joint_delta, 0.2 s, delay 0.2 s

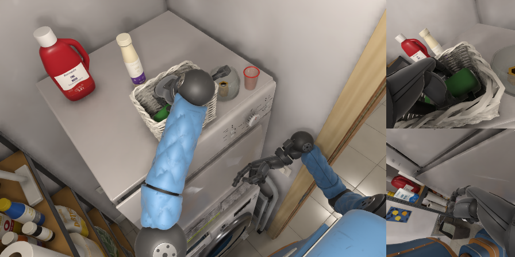R joints 10 24 7 134 87 -96 67, 313 -134 1456, -44 85 -28, 86 31 -41, 0, tips 35 77 94, 30 110 120, 6 40 65, -13 38 60. L joints 127 -7 -88 48 -97 87 -117, 559 -71 1741, 13 -10 -99, -99 -11 -12, 54, tips 17 -2 124, 26 -72 125, 6 -72 125, -15 -72 121. Torso joints 761. Camera 137 153 2294, 49 -29 -82, -63 -77 -10

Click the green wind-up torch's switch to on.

R457527437495384501445500t501500501i500500500m500500500r500499501 L487498488516498509503485t503455493i498525492m500514495r501506498
